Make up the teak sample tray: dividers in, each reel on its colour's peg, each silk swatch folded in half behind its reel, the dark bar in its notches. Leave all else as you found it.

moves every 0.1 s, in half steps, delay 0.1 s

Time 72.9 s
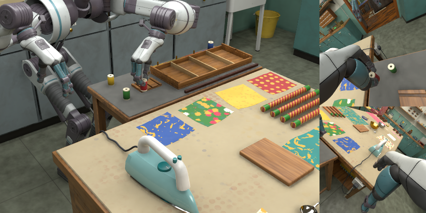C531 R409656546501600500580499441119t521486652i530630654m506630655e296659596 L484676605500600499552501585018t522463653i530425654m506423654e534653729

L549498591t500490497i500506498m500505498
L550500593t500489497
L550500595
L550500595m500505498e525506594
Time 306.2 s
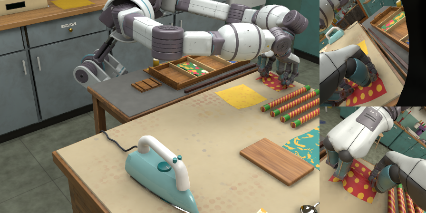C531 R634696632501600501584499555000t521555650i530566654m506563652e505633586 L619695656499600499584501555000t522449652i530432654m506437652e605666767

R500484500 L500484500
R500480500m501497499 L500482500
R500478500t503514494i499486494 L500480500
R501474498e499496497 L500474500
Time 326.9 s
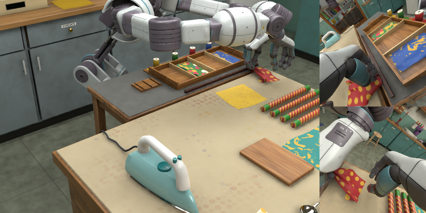C531 R629684644501600500586499552021t521537653i530578655m506579654e503626587 L606694671500600499584501555000t522449652i530432654m506436652e607671786

R490532524500502500500
R491532522500502500500e499510497
R493530517500502500500e504514499
R496528513
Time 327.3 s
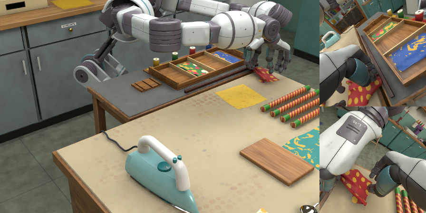C531 R627690649501600500586499550021t521537653i530578655m506579654e503627587 L606694671500600499584501555000t522449652i530432654m506436652e607671786

R497522510500502500500
R498514508
hold
hold
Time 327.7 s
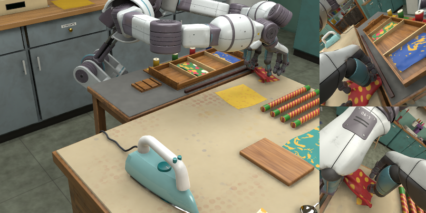C531 R627693651501600500587499550021t521537653i530578655m506579654e504628587 L606694671500600499584501555000t522449652i530432654m506436652e607671786

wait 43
R500502500
hold
R498506499
R498508499
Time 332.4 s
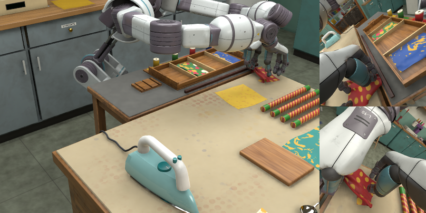C531 R627694650501600500587499550021t521537653i530578655m506579654e504628587 L606694671500600499584501555000t522449652i530432654m506436652e607671786

R498510499
R498510499
R498510499
R499510497
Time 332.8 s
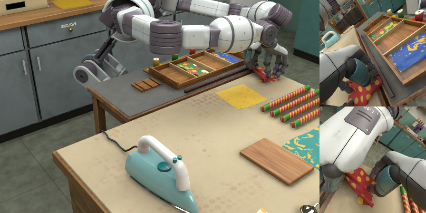C531 R626696650501600500587499550021t521537653i530578655m506579654e503629586 L606694671500600499584501555000t522449652i530432654m506436652e607671786

R501510498
R500510500
hold
R500504500
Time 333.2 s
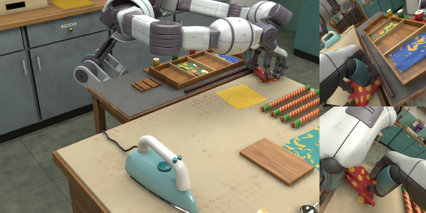C531 R626697650501600500587499550021t521537653i530578655m506579654e503629586 L606694671500600499584501555000t522449652i530432654m506436652e607671786

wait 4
Ri499501500
hold
hold
R500504500i500501500
hold
hold
hold
Ri501501500
hold
hold
hold
Rt500501500m500499500
Rt500505500i500496500m500495500
hold
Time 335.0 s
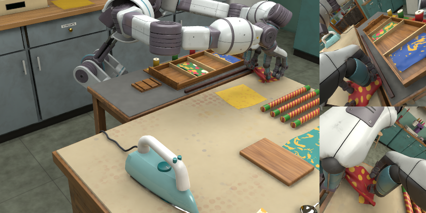C531 R626697650501600500587499550021t521537653i530579654m506579654e504629586 L606694671500600499584501555000t522449652i530432654m506436652e607671786

R500504500t500505500m500495500
Rt500505500i500496500m500495500
Rt500505500i500496500m500495500
Rt500506499i500496500m500495500
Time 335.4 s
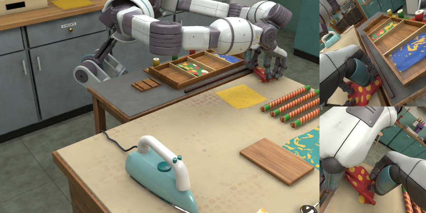C531 R626697650501600500587499550011t521541654i530574654m506572655e504629586 L606694671500600499584501555000t522449652i530432654m506436652e607671786

Rt500507499i500496500m500495500
Ri500496500m500495500
Rt500505500i500496500m500495500
Rt500504500i500495500m500495500
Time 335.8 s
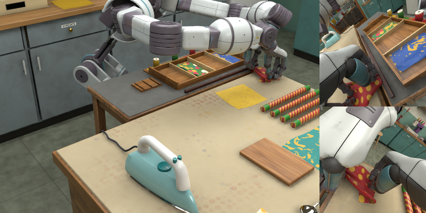C531 R626697650501600500587499550000t521547653i530569654m506566655e504629586 L606694671500600499584501555000t522449652i530432654m506436652e607671786

Rt500505500i500495500m500495500
Rt500506500i500495500
Rt500507500i500495500
Rt501508498i499496499m500498499
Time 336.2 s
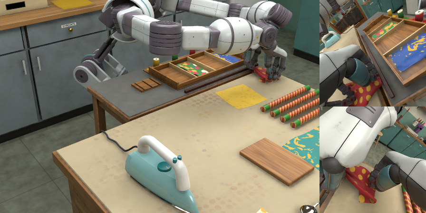C531 R626697650501600500587499550000t521549654i530565655m506561655e503629586 L606693671500600499584501555000t522449652i530432654m506437652e607671786

Rt502518493i499489495m500495497
Rt503527489i499483493m500492495
Rt503529489i499484493
Rm501494497
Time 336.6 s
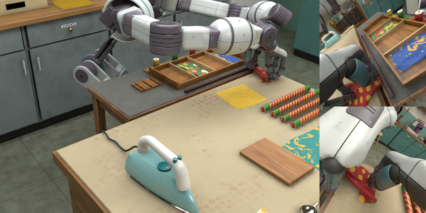C531 R626697650501600500587499550000t521550654i532560654m505558653e504629586 L606694671500600499584501555000t522449652i530432654m506437652e607671786

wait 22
R500502500
hold
R500498500
R500494500
